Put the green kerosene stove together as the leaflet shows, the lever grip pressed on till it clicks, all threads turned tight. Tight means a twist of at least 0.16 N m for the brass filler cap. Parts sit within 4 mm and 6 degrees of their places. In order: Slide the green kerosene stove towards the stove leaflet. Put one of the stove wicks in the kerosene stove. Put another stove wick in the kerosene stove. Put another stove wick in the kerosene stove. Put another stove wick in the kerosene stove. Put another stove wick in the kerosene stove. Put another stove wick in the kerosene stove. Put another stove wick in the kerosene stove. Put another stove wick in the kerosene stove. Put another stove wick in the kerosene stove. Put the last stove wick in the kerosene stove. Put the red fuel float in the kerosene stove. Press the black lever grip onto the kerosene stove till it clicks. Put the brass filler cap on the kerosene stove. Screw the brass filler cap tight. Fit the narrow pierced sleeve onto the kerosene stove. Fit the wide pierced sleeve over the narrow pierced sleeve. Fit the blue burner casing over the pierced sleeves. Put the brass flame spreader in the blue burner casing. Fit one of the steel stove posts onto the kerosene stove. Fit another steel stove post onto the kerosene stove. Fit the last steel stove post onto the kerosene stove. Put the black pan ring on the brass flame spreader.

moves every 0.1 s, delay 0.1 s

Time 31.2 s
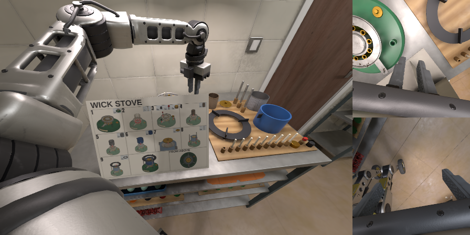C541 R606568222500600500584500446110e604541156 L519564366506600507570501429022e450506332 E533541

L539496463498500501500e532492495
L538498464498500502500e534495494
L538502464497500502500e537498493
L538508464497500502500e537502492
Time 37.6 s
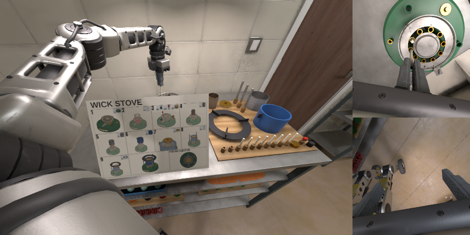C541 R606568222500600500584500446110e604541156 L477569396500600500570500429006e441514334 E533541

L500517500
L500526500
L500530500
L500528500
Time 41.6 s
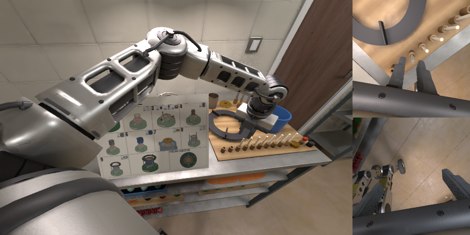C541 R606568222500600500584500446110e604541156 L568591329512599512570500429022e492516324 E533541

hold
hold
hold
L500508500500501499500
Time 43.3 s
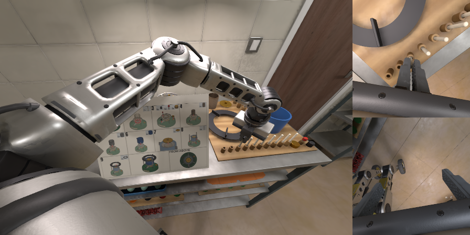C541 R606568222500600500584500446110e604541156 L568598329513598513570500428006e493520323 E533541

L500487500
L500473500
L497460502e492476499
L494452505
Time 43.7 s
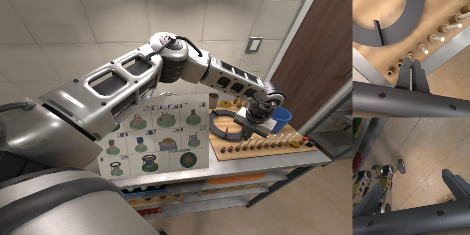C541 R606568222500600500584500446110e604541156 L568593329513598513570500428006e492517323 E533541

L485452514
L477457522
L469467529
L464476533
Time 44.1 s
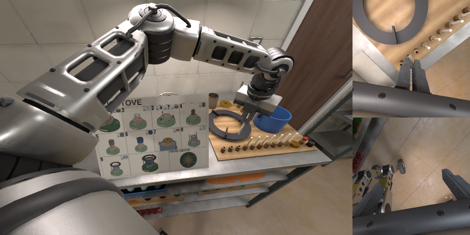C541 R606568222500600500584500446110e604541156 L562573334513598513570500428006e484506325 E533541

L461485536
L460490537
L459495538
L459498538
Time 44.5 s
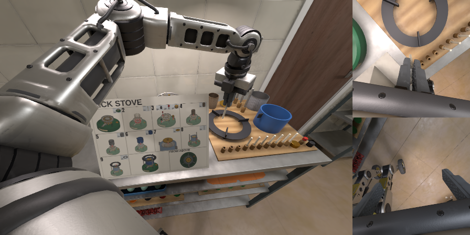C541 R606568222500600500584500446110e604541156 L546565349513598512570500428006e468504330 E533541

L459500538e469503505
L459501538e472502503
L460500539e474506503
L460500539e477507502
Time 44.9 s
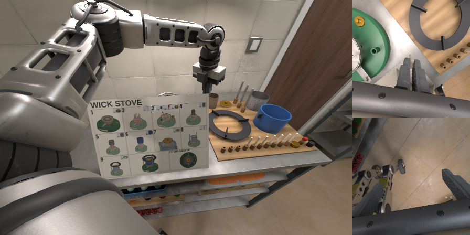C541 R606568222500600500584500446110e604541156 L528565365513598512570500428006e454505332 E533541

L459501538
L459501538
L459501538
L459500538
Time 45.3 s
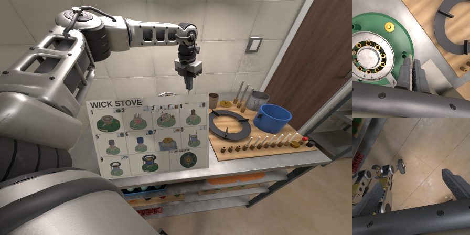C541 R606568222500600500584500446110e604541156 L511565381513598512570500428006e445509333 E533541

L460500538
L462501536
L469503529
L477505521
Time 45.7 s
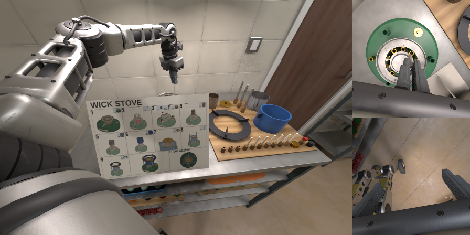C541 R606568222500600500584500446110e604541156 L494565397513598512570500428006e443513334 E533541

L488504512
L496502504
hold
hold
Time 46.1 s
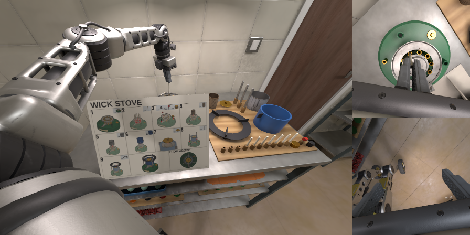C541 R606568222500600500584500446110e604541156 L487567403513598512570500428006e444515334 E533541

L500505500500499500500
L500512500
L500519500
L500522500
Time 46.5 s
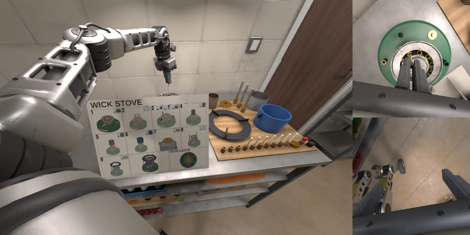C541 R606568222500600500584500446110e604541156 L487569403513598513570500429006e443516334 E533541

L500528500
L500533500
L500528500
L500518500
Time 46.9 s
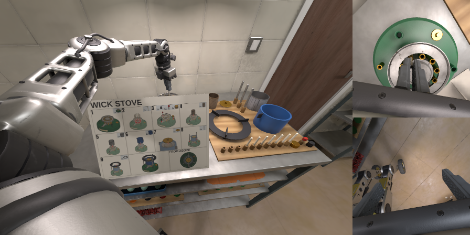C541 R606568222500600500584500446110e604541156 L487581403512598512570500429006e443521335 E533541

L500508500
hold
hold
L500500500500500501511
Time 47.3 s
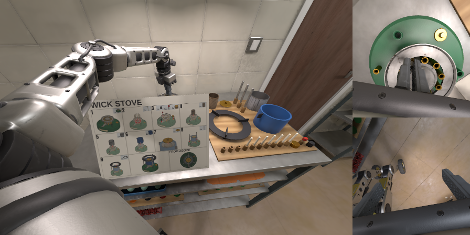C541 R606568222500600500584500446110e604541156 L487586403513598513570500429006e443523335 E533541

hold
hold
hold
L500498500
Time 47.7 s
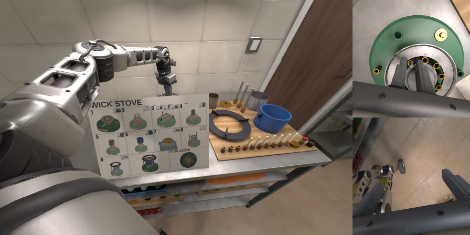C541 R606568222500600500584500446110e604541156 L487586403512599513570501429017e443523335 E533541

L501488500
L504477498
L519476491e505485498
L535482484e512485498
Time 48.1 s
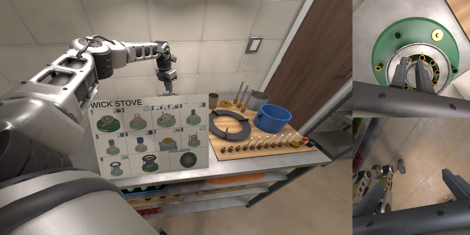C541 R606568222500600500584500446110e604541156 L489580403512598513570501429017e443521335 E533541

L545491480
L548498478500500500505
L548503477
L548506477
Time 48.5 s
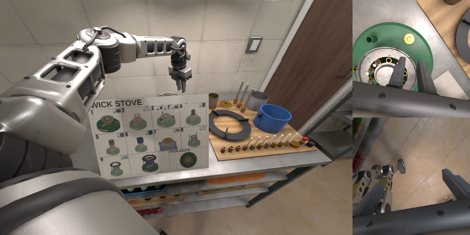C541 R606568222500600500584500446110e604541156 L508576394512598513570501429022e450516335 E533541

L548507476
L548507475
L547507473
L545508471
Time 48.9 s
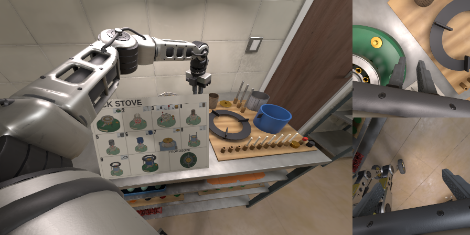C541 R606568222500600500584500446110e604541156 L528579383512598513570501429022e462517334 E533541

L542508468
L540508466e525498492
L538507463499500499500e525497492
L537507461
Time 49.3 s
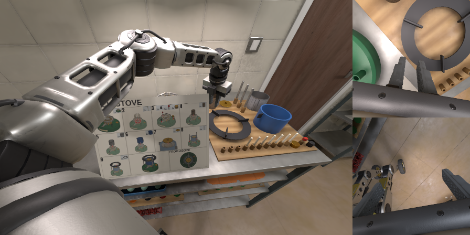C541 R606568222500600500584500446110e604541156 L546583370512598513570501429022e474517332 E533541

L534508460
L532508458
L532507457
L531507457
